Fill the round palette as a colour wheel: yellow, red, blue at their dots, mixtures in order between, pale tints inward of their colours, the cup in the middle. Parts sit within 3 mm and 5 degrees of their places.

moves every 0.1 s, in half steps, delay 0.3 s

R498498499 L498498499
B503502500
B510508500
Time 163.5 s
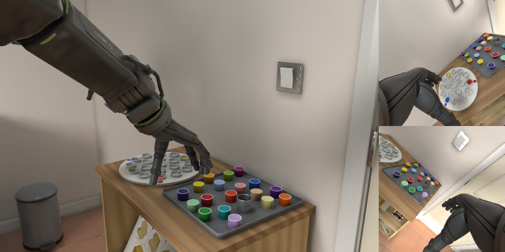C516 R494566394500600500582500557081t513490603i518589604m503590605r489590602l476588586e447489318 L437548501500600500418500443081t513510603i518411604m503410605r489410602l476412586e344502510

B519516500
L499504508 B529523500
B538530500
B545535500
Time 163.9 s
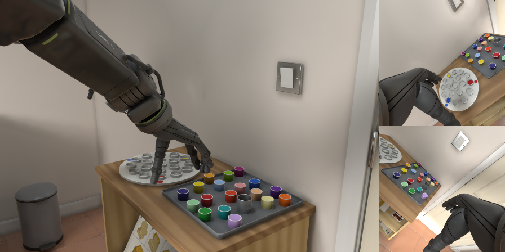C516 R494566396500600501582500557081t513490603i518589604m503590605r489590602l476588586e448489320 L437548503500600500418500443081t513510603i518411604m503410605r489410602l476412586e345502511

B550540500
B553542500
B553542500
B552541500
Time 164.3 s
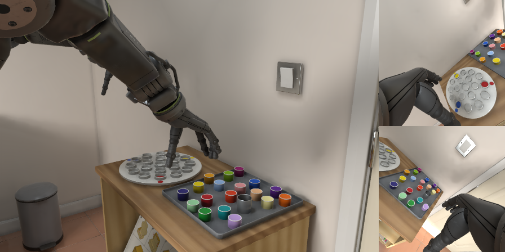C516 R500566417500600500582500557081t513490603i518589604m503590605r489590602l476588586e453489338 L444549524500600500418500443081t513510603i518411604m503410605r489410602l476412586e350503529

B548538500
B543534500
B536529500
B528522500
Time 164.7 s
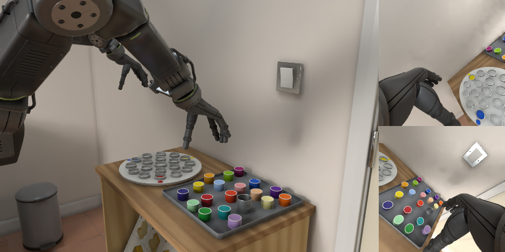C516 R508566444500600500582500557081t513490603i518589604m503590605r489590602l476588586e461489364 L451549551500600500418500443081t513510603i518411604m503410605r489410602l476412586e358502556

B519514500
B509506500
hold
hold
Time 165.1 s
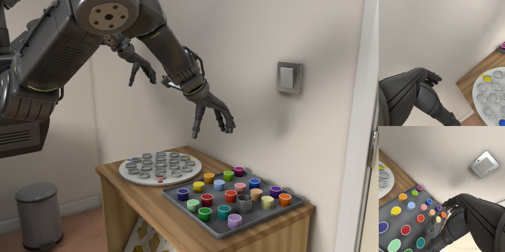C516 R513566462500600500582500557081t513490603i518589604m503590605r489590602l476588586e466489383 L456549568500600500418500443081t513510603i518411604m503410605r489410602l476412586e363502575

hold
hold
hold
hold
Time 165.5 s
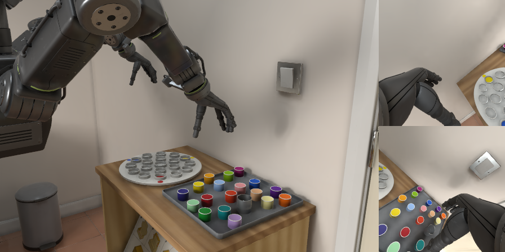C516 R514566461500600500582500557081t513490603i518589604m503590605r489590602l476588586e467489386 L457548568500600500418500443081t513510603i518411604m503410605r489410602l476412586e364502578

Ri499500500m500490501r500495501l500499500
Ri497500500m500463490r500472498l501485506
Ri496500500m501451469r501448478l504459500
Ri496500500m502464462r502454460l506448478
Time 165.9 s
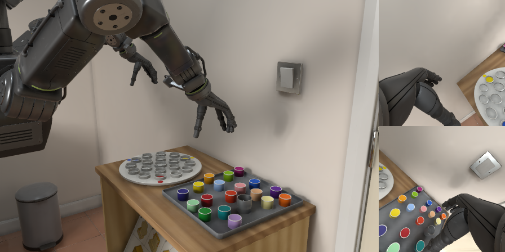C516 R514566462500600500582500557081t513490603i518589604m503589605r489590602l476588586e468489386 L457549569500600500418500443081t513510603i518411604m503410605r489410602l476412586e365502577

Rm501484471r501476459l504464462
Rm501496488r501494475
Rm500498494l500500485
Rm500500496r500500496l501500496
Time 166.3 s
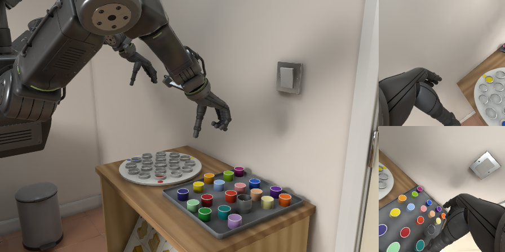C516 R514566462500600500582500557062t513490603i513589604m505539572r491535572l482537576e468489386 L457548569500600500418500443081t513510603i518411604m503410605r489410602l476412586e365502578

R497498497r500500499
R502496490500502500500r500500499l500500498
R512494475500504500500l500500498
R523492453501506498500
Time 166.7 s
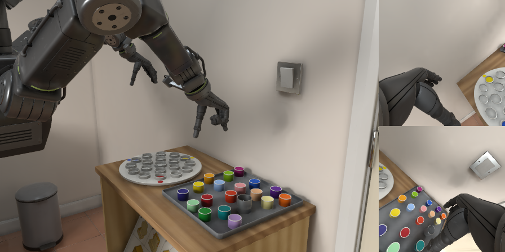C516 R514566462500600500582500557061t513489603i513589604m505537563r492534556l482533553e468489386 L457548569500600500418500443081t513510603i518411604m503410605r489410602l476412586e365502578

R532492431501510498500l500500499
R539496410502512501500
R541504394503512503500
R537516388506510507500e470568419
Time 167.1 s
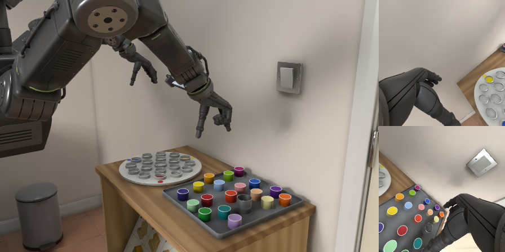C516 R516565458500600500583500556061t513489603i513589604m505537562r492533555l482533551e467490384 L457549569500600500418500443081t513510603i518411604m503410605r489410602l476412586e365502578

R527534390509504510500e472588415
R517554403512496513500e478608420
R502576430514486519500e488624433
R492594467516474519500e502636451
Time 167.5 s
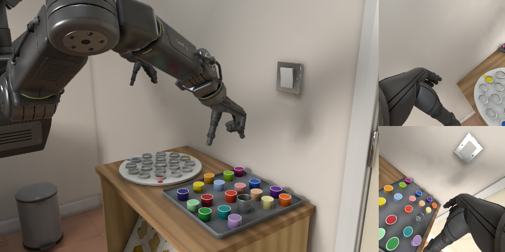C516 R523566443498600503586500551061t513489603i513589604m505537562r492533555l482533551e462497373 L457548569500600500418500443081t513510603i518411604m503410605r489410602l476412586e365502578

R480604511518460520500e522646477
R471604557520446519500e540646501
R460596598520434515500e558640528
R454582630520422508500e569628554
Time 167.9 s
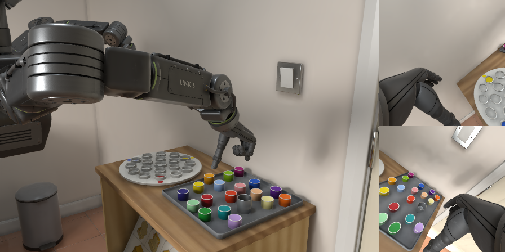C516 R524578432489599510582504557061t513489603i513589604m505537562r492533555l482533551e459514361 L457548568500600500418500443081t513510603i518411604m503410605r489410602l476412586e365502578

R448564651518414499500e581598578
R446544661516408492500e588566598
R446522661511406483500e587534606
R448504650507408477500e584506614 L496498500
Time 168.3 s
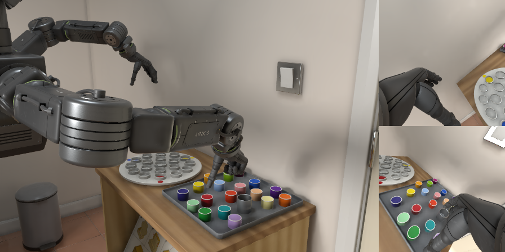C516 R518593446476596515558502581061t513489603i513589604m505537562r492533555l482533551e466535363 L457548569500600500418500443081t513510603i518411604m503410605r489410602l476412586e365502577

R453492632505412472500e575482612
R462486610501418470500e564466608
R473480588499428470500e553454599
R481478568497438471500e542448588
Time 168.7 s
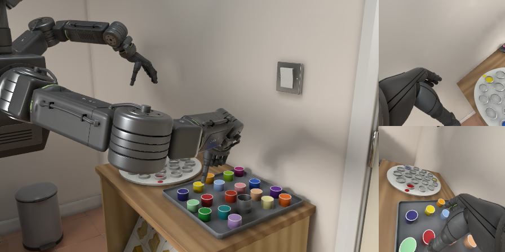C516 R510597470477597509513494599061t513489603i513589604m505537562r492533555l482533551e479544378 L457548569500600500418500443081t513510603i518411604m503410605r489410602l476412586e365502577

R488478551496448473500e531452573
R494480536496460477500e520456558 Le500500500
R497484525496470483500e513468542
Re508476529
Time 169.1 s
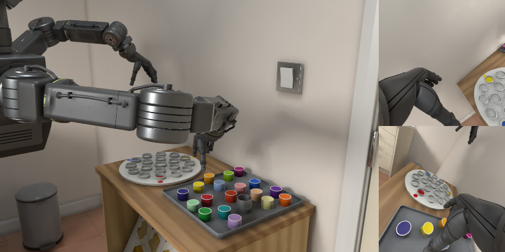C516 R506595484491600503473495596061t513489603i513589604m505537562r492533555l482533551e488538394 L457548569500600500418500443081t513510603i518411604m503410605r489410602l476412586e364502577

hold
hold
R497498501501498498500
hold
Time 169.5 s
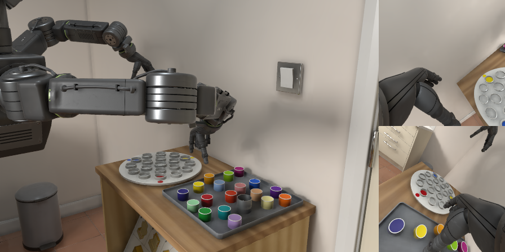C516 R506593488499600500458500591061t513489603i513589604m505537562r492533555l482533551e490532401 L457548569500600500418500443081t513510603i518411604m503410605r489410602l476412586e364502577

hold
R498498499
R498502499t500504501i500491501 L497500501
R498510499500496500500t500510501i500486501 L494498504
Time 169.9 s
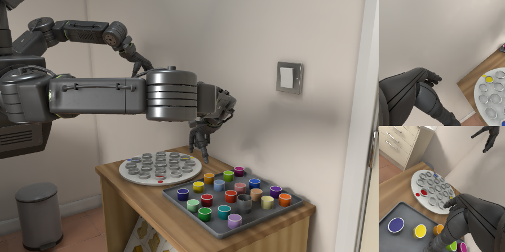C516 R506592488500600500457500590061t513489603i513589604m505537562r492533555l482533551e491532401 L457548569500600500418500443081t513510603i518411604m503410605r489410602l476412586e364502577

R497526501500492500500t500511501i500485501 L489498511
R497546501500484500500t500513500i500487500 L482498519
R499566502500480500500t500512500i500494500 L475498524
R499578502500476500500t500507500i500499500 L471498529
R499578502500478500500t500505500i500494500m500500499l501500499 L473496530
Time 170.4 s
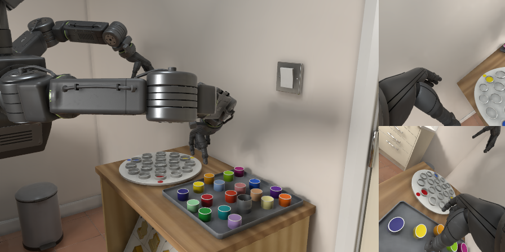C516 R506594488500600500456500590045t513498605i513575605m505537562r492533555l482533551e491532402 L457548569500600500418500443081t513510603i518411604m503410605r489410602l476412586e364503577

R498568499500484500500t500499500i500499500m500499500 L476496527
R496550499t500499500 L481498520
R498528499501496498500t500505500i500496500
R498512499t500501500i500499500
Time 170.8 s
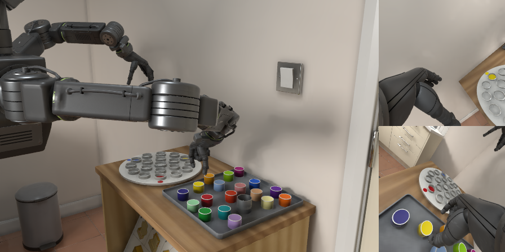C516 R506605488500600500446500584031t513509605i513568605m505537562r492533555l482533550e492538406 L453548573500600500418500443081t513510603i518411604m503410605r489410602l476412586e359505579

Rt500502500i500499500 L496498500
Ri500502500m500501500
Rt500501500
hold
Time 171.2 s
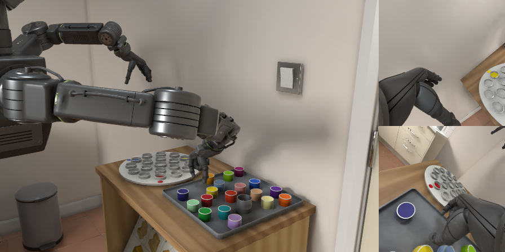C516 R506611488500600500442500582027t513511605i513565605m505536562r492533555l482533550e492542408 L451548576500600500418500443081t513510603i518411604m503410605r489410602l476412586e357506579

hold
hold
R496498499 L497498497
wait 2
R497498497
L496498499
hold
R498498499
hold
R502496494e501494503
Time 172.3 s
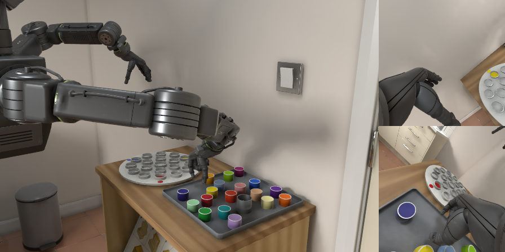C516 R506611488500600500442500582028t513511605i513567605m505537562r492533555l482533550e492542408 L451548576500600500418500443081t513510603i518411604m503410605r489410602l476412586e357506579

R509492489500504500500e501492498
R520492478500510500500e498492488
R529492471500516500500
R536496463500522500500
R540498460500524500500
R536502463500522500500
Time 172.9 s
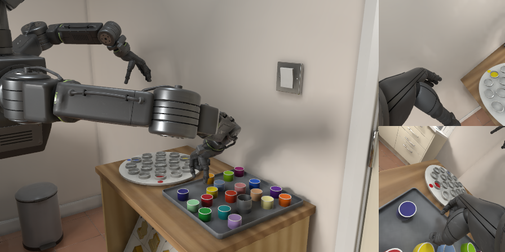C516 R507610487500600500444500583028t513511605i513567605m505537562r492533555l482533550e492541407 L451548576500600500418500443081t513510603i518411604m503410605r489410602l476412586e357506579

R530506469500516500500
R520506478500510500500
hold
hold
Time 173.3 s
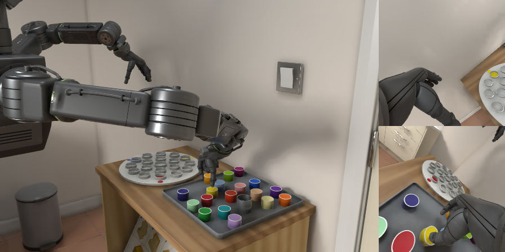C516 R513610482500600500454500589028t513511605i513567605m505537562r492533555l482533550e491541403 L451548576500600500418500443081t513510603i518411604m503410605r489410602l476412586e357505579

hold
hold
R498510499
R500522500
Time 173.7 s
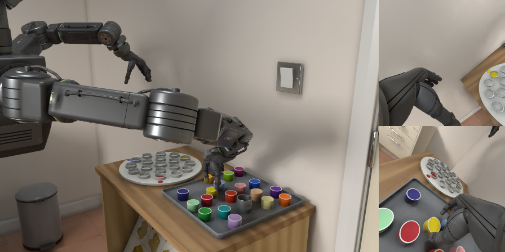C516 R516611479500600500457500590028t513512605i513567605m505537562r492533555l482533550e490541401 L451548576500600500418500443081t513510603i518411604m503410605r489410602l476412586e357505579

R500530500
R497530501
R498522499
hold
R498504499
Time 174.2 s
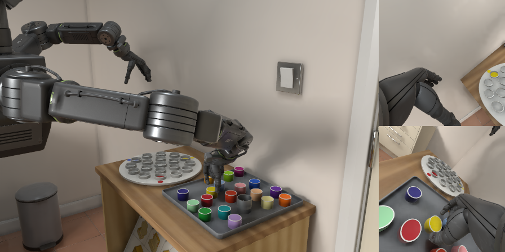C516 R516614479500600500458500591028t513512605i513567605m505537562r492533555l482533550e490543402 L451548576500600500418500443081t513510603i518411604m503410605r489410602l476412586e357505579

hold
hold
Rt500503500i500497500
R498500499t500505500i500495500
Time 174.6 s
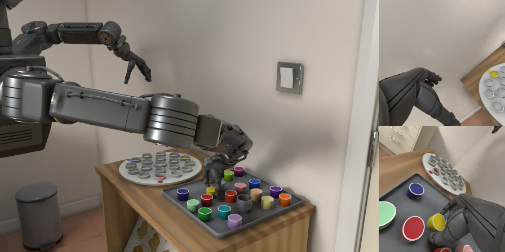C516 R516617479500600500457500591028t513511605i513567605m505537562r492533555l482533550e490544403 L451548576500600500418500443081t513510603i518411604m503410605r489410602l476412586e357505579

Rt500505500i500495500
Rt500505500i500495500
Rt500504500i500495500
Rt500504500i500495500
Rt500503499i500496499
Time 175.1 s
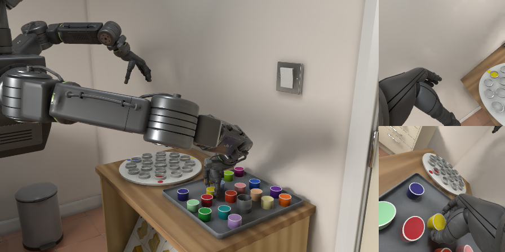C516 R516617479500600500457500591021t513516605i513562605m505537562r492533555l482533550e490544403 L451548576500600500418500443081t513510603i518411604m503410605r489410602l476412586e357505579

R498494499t500508498i501492498m500500498r500501498l500500499
R497486501t501512497i502488497m500500497r500500497l500500498
R496472505e503482503
R492458520t501512497m500500497r500500498l501500498
R486446540500502500500t501512498r500500498l501500498
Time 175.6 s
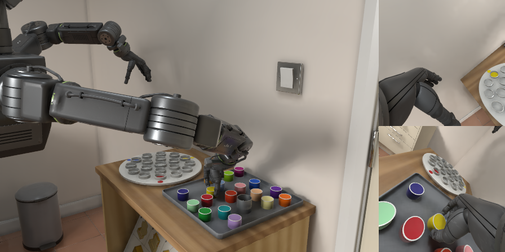C516 R516617479500600500457500590018t513518604i513560605m505537561r492534554l482533549e490544403 L451548576500600500418500443081t513510603i518411604m503410605r489410602l476412586e357505579

R476448576500506500500m500500497r500500498
R465456609500510500500r500500498l500500498
R460472632500514500500e516482595
R454482645500516500500m500500498r500500498l500500498
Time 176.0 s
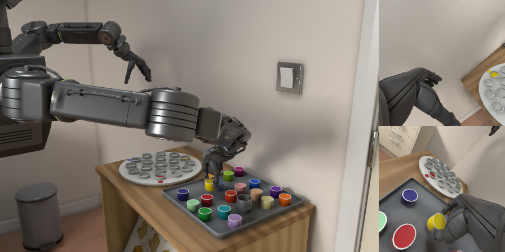C516 R515611483500600500458500591017t513518604i514560605m505537558r492533551l483533547e491541403 L451548576500600500418500443081t513510603i518411604m503410605r489410602l476412586e357505579

R453492649501518498500
R453494649503518499500
R453496649503520499500m500501498r500501499l500501499e492494626
R455498650503518499500e482494635
